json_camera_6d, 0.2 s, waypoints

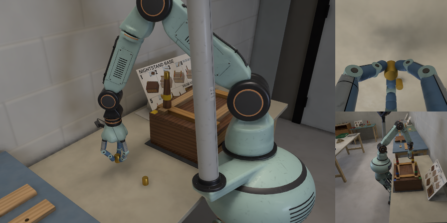R -192 172 1093, 1 88 47, 92 -19 35, 18, tips 0 -16 146, 14 8 146, -16 9 146. Base. Camera 752, -1 -88 -47
{"arm": {"position": [-0.192, 0.172, 1.093], "rotation": [-0.400, -0.426, 0.811, 0.916, -0.191, 0.352], "gripper": 0.018, "thumb": [0.000, -0.016, 0.146], "index": [0.014, 0.008, 0.146], "middle": [-0.016, 0.009, 0.146]}, "base": [0.000, 0.000, 0.000]}

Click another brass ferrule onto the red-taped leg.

{"arm": {"position": [-0.193, 0.160, 1.086], "rotation": [-0.401, -0.427, 0.810, 0.916, -0.199, 0.348], "gripper": 0.004, "thumb": [0.000, -0.007, 0.142], "index": [0.003, 0.001, 0.140], "middle": [-0.006, 0.003, 0.141]}, "base": [0.000, 0.001, 0.000]}
